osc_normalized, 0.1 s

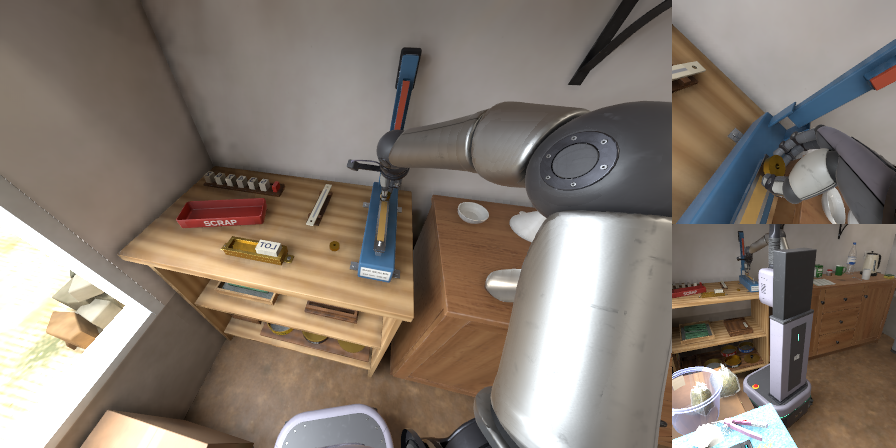R 597 -206 900, -1 0 -100, 87 -50 -1, 21, tips 14 22 104, 20 56 105, 6 55 105, -8 34 51. Base. Head -7 46. Camera 131 -10 1283, 69 -8 -72, -12 -99 0

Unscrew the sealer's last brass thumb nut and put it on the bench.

[0.000, 0.000, 0.000, 0.012, 0.005, 0.325, 0.85, 0.000, 0.000, 0.000, 0.000, 0.000, 0.000, 0.000, 0.000, 0.000, 0.000, 0.000, -0.007, 0.000, 0.000, 0.000, 0.000, 0.000]
